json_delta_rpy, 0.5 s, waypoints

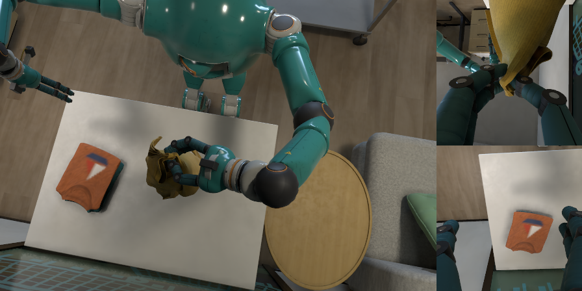R 357 -442 303, 0 0 -100, 0 100 0, 126, tips 0 -75 146, 12 74 147, -12 74 147. L 522 20 546, -15 -85 -51, 99 -17 -1, 0, tips 0 6 147, 12 -8 147, -12 -9 147. Base. Camera 615 136 1179, -20 -4 -98, -17 99 -1

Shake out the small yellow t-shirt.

{"right": {"position": {"x": -0.1, "y": 0.0, "z": 0.0}}, "left": {"position": {"x": 24.5, "y": 0.2, "z": 12.1}, "thumb": {"thumb_x": 0.0, "thumb_y": -34.3, "thumb_z": -24.2}, "index": {"index_x": 0.0, "index_y": 27.0, "index_z": -15.3}, "middle": {"middle_x": 0.0, "middle_y": 27.3, "middle_z": -15.1}}, "base": {"forward": 0.0, "left": 0.1, "turn_left": 0.0}}
